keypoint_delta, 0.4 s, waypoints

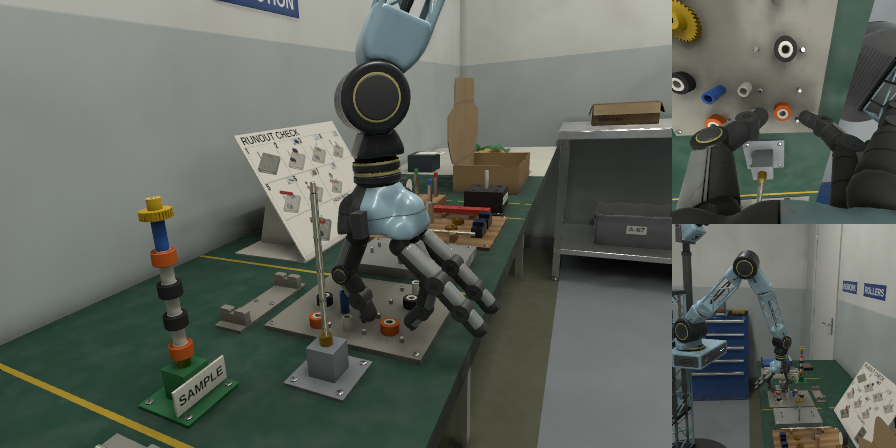R 53 277 538, 4 100 -3, 86 -5 -51, 41, tips 0 -34 176, 30 125 157, 0 31 178, -30 125 157. Camera 1079, -2 27 96, 100 7 0

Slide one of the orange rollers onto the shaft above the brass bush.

R500510500511500494489501507t500506500i500500500m500494500r500500500
